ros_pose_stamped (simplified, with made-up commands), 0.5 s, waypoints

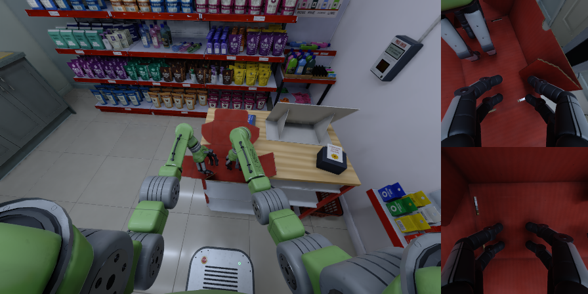R 566 -45 878, 0 0 -100, 0 100 0, 37, tips 18 -26 147, 18 27 147, -18 27 147, -18 -26 146. L 530 89 900, -19 -48 -86, -93 36 0, 41, tips 18 29 146, 18 -28 147, -18 -28 146, -18 28 147. Base. Head 5 52. Camera 104 6 1627, 62 5 -78, 8 -100 0
right_pose: {position: {x: 0.5660, y: -0.0446, z: 0.8776}, orientation: {x: 0.002, y: 1.000, z: 0.001, w: 0.002}}
right_gripper: {position: 0.0370}
right_thumb: {thumb_x: 0.0181, thumb_y: -0.0264, thumb_z: 0.1466}
right_index: {index_x: 0.0184, index_y: 0.0265, index_z: 0.1465}
right_middle: {middle_x: -0.0184, middle_y: 0.0273, middle_z: 0.1466}
right_ring: {ring_x: -0.0184, ring_y: -0.0259, ring_z: 0.1465}
left_pose: {position: {x: 0.5304, y: 0.0887, z: 0.9000}, orientation: {x: 0.547, y: -0.793, z: 0.152, w: 0.222}}
left_gripper: {position: 0.0413}
left_thumb: {thumb_x: 0.0184, thumb_y: 0.0289, thumb_z: 0.1464}
left_index: {index_x: 0.0184, index_y: -0.0284, index_z: 0.1465}
left_middle: {middle_x: -0.0184, middle_y: -0.0283, middle_z: 0.1463}
left_ring: {ring_x: -0.0184, ring_y: 0.0279, ring_z: 0.1468}
base: {forward: 0.0000, left: 0.0000, turn_left: 0.000}
head: {pan: 0.079, tilt: 0.901}

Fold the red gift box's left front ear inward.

right_pose: {position: {x: 0.5636, y: -0.0455, z: 0.8665}, orientation: {x: 0.004, y: 1.000, z: -0.002, w: -0.002}}
right_gripper: {position: 0.0428}
right_thumb: {thumb_x: 0.0185, thumb_y: -0.0267, thumb_z: 0.1467}
right_index: {index_x: 0.0184, index_y: 0.0316, index_z: 0.1485}
right_middle: {middle_x: -0.0184, middle_y: 0.0293, middle_z: 0.1476}
right_ring: {ring_x: -0.0184, ring_y: -0.0289, ring_z: 0.1475}
left_pose: {position: {x: 0.5557, y: 0.1500, z: 0.9075}, orientation: {x: 0.599, y: -0.747, z: 0.187, w: 0.221}}
left_gripper: {position: 0.0422}
left_thumb: {thumb_x: 0.0182, thumb_y: 0.0290, thumb_z: 0.1463}
left_index: {index_x: 0.0184, index_y: -0.0284, index_z: 0.1461}
left_middle: {middle_x: -0.0184, middle_y: -0.0288, middle_z: 0.1463}
left_ring: {ring_x: -0.0184, ring_y: 0.0290, ring_z: 0.1464}
base: {forward: 0.0004, left: -0.0003, turn_left: 0.000}
